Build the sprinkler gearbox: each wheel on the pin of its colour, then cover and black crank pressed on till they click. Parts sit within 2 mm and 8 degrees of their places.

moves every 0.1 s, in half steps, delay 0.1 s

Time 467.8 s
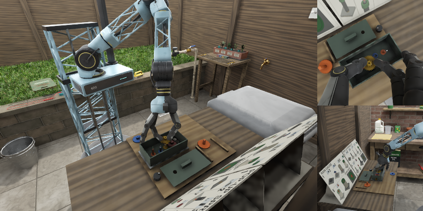C532 R502621381500590457400501501017t500479676i530595677m500520679r470594676e495493506

R500514500499500502500
R501516498
R501514498
R500512500
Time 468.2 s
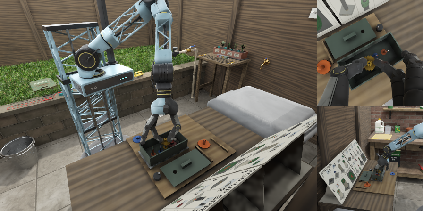C532 R503624381500590457400500501017t500479676i530595677m500520679r470594676e496494505

R500512500
R500510503
R500506503
hold
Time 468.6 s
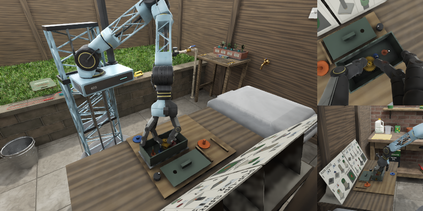C532 R503626380500590456400500501016t500480676i530595677m500520679r470594676e497495504

hold
hold
hold
hold
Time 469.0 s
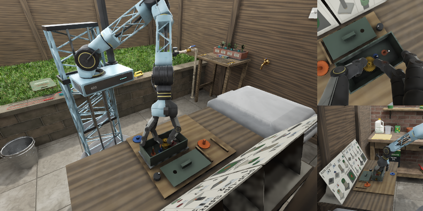C532 R503626380499590456400500501016t500480676i530595676m500520679r470594676e497496504

hold
R499500502
R498500499i500500499m500475489r500501500
Rt500511496i500504498m500482492r500508497
Rt500502499i500518490m500494497r500521488
Rt500495500i500523487m500502499r500521487
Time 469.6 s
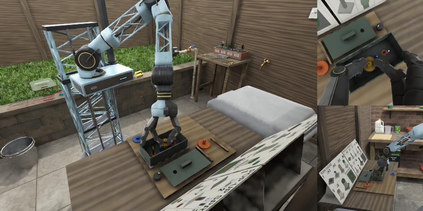C532 R503626381500590457400500501016t500480676i530598675m500520678r470599674e497495504

Rt500494500i500519488m500504500r500520486
Rt500494500i500513490m500505500r500513490
Rt500497500i500508493m500503500r500507495
Rt500499500m500501500r500504497
